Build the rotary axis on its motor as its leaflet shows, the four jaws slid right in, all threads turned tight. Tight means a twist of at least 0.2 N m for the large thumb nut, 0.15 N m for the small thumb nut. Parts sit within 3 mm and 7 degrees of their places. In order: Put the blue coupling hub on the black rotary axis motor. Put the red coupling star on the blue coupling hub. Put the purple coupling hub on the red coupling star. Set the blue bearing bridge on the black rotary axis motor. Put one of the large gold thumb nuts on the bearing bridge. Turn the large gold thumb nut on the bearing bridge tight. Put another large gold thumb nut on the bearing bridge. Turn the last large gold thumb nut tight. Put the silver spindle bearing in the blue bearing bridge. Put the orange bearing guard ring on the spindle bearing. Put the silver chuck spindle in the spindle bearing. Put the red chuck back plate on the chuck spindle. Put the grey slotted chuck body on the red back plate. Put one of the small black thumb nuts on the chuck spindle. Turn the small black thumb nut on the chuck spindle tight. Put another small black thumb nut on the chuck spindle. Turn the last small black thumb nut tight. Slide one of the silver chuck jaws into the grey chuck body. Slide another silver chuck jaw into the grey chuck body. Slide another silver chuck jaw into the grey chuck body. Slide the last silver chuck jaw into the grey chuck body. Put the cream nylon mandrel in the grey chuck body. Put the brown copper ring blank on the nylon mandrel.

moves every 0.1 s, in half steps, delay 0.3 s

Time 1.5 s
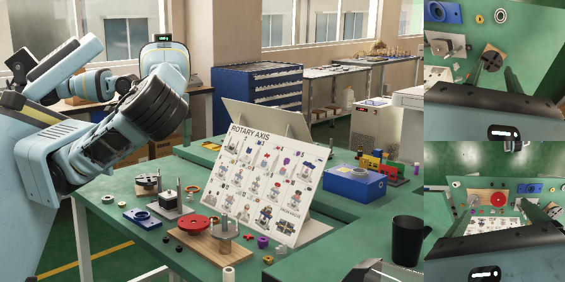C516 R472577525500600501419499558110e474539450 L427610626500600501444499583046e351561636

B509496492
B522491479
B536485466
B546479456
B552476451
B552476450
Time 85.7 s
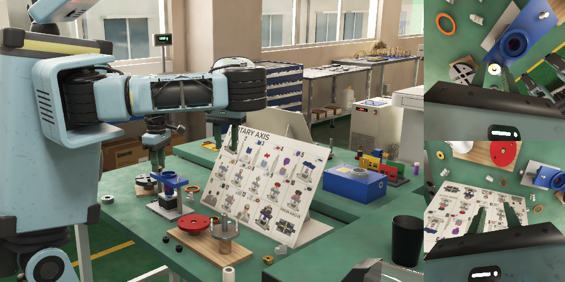C516 R511595565502600500409502542040e518537488 L453624602500600501462501407033e396552649

L498502501502400501500
L500502500502394501500
L502500499500394500500e498510499
L500500500500394500500
L499500502500392500500
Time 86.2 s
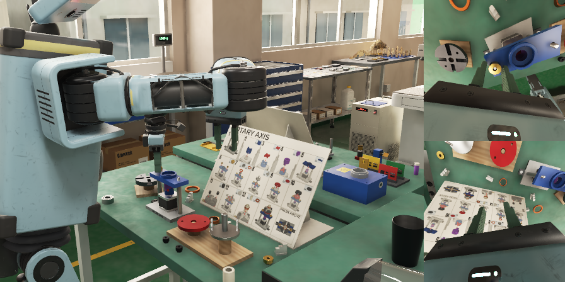C516 R511596565502600500409502542040e518537488 L453624602500600501519501402033e395554649

L500500500500392500500
L500500500500394500500
L501500498501394498500e497512497
L500502500502394501500
L500500500502394501500
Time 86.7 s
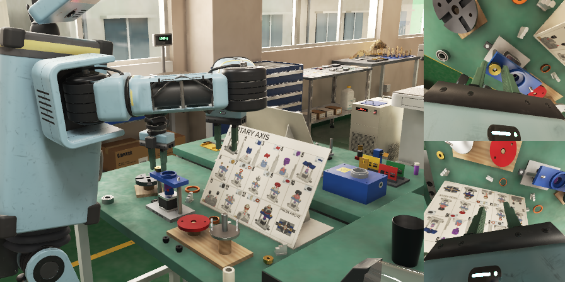C516 R511596565502600500409502542040e518537488 L453624602500600501596501471033e393559649

L501500498500394500500
L500500500500394500500
L500500500500392500500
L500500500500392500500e497516497
L500500500501394498500
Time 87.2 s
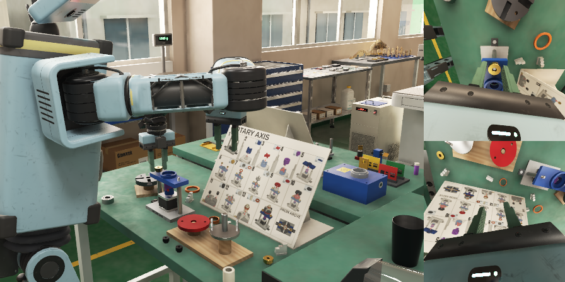C516 R511596565502600500409502542040e518537488 L453624602499600501577500564033e392564648

L500500500501394498500
L500500500500394500500
L500500500500394500500
L500500500500394500500e498518493
L500500500500394500500
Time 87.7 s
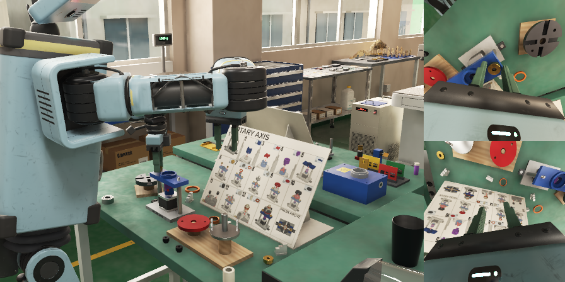C516 R511596565502600500409502542040e518537488 L453624602500600501498499600033e391568647

L502500501500394500500
L500500500500394500500
L500500500500392500500
L501500498500396500500e497522489
L500500500500430500500
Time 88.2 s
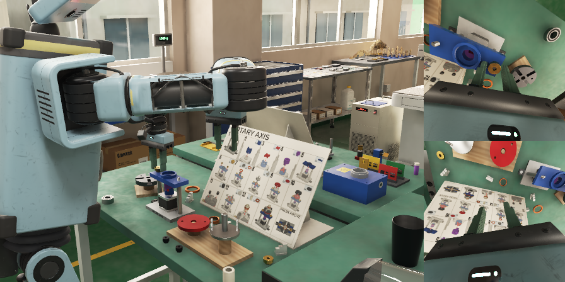C516 R511596565502600500409502542040e518537488 L453624602499600501411499545033e390576644

L500500500501470498500
hold
L500500500500500500486
hold
hold
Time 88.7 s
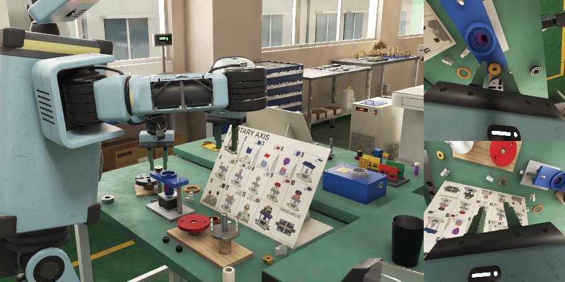C516 R511596565502600500409502542040e518537488 L453624602500600501400500494033e389580643

hold
hold
L500500500500502500492
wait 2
L500500500500544500500
L500502500500588500500
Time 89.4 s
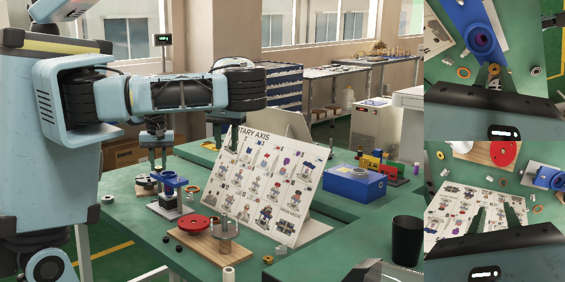C516 R511596565502600500409502542040e518537488 L453624602500600501400500495026e389579643

L500502500500606500500
L500502500500606500500e507470512
L500502500500606500500
L500502500500606500500
L500502500500608500500
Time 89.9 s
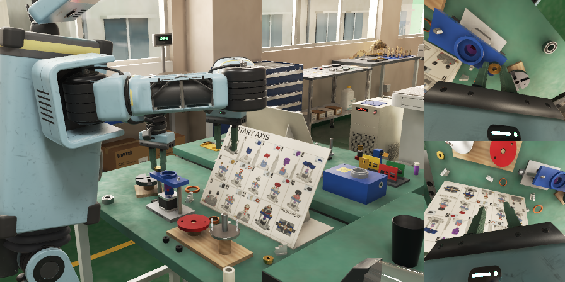C516 R511596565502600500409502542040e518537488 L453624602500600501415499553026e389576644

L498502499502608501500
L498502499502608501500e506474508
L498502501499608502500
L498502501499608502500
L498502501500608500500
